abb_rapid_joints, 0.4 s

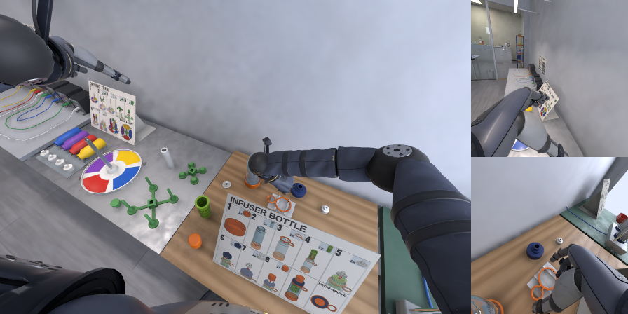R joints 80 8 -116 80 -116 91 -6, 546 -79 137, 25 8 -96, 5 -100 -7, 56, tips 15 -2 125, 15 95 125, 6 44 74, -10 40 66, -22 39 59. L joints 3 106 22 135 54 -85 134, 481 395 578, 74 -9 -67, -29 -93 -20, 96, tips 15 12 123, 21 -106 124, 4 -106 125, -13 -107 122, -28 -104 102. Torso joints 843. Base. Camera 127 16 751, 65 13 -75, 20 -98 0
T_ROB_R: MoveAbsJ [80.2,7.5,-116.1,80.1,-116.5,91.2,-6.0], vmax, fine, tool0;
T_ROB_R: g_MoveTo 56.3;
T_ROB_R: Set_thumb [15.2,-1.8,124.7];
T_ROB_R: Set_index [15.0,95.4,125.4];
T_ROB_R: Set_middle [6.1,43.5,73.9];
T_ROB_R: Set_ring [-9.9,40.0,65.8];
T_ROB_R: Set_little [-21.5,39.0,59.5];
T_ROB_L: MoveAbsJ [2.7,105.7,21.9,135.4,53.8,-85.2,133.5], vmax, fine, tool0;
T_ROB_L: g_MoveTo 96.0;
T_ROB_L: Set_thumb [15.0,12.0,123.1];
T_ROB_L: Set_index [21.1,-105.6,124.2];
T_ROB_L: Set_middle [4.0,-106.2,125.3];
T_ROB_L: Set_ring [-12.6,-106.9,121.5];
T_ROB_L: Set_little [-28.2,-104.4,102.2];
Set_torso [842.7];
Set_base [0.0,0.0,0.0];

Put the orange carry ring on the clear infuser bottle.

T_ROB_R: MoveAbsJ [73.4,6.7,-114.4,66.1,-107.2,93.6,-10.0], vmax, fine, tool0;
T_ROB_R: g_MoveTo 58.5;
T_ROB_R: Set_thumb [15.2,-3.5,124.3];
T_ROB_R: Set_index [15.1,97.0,125.1];
T_ROB_R: Set_middle [6.1,43.6,74.2];
T_ROB_R: Set_ring [-10.0,40.0,66.0];
T_ROB_R: Set_little [-21.3,39.2,59.3];
T_ROB_L: MoveAbsJ [2.8,105.5,21.8,135.3,53.7,-85.2,133.4], vmax, fine, tool0;
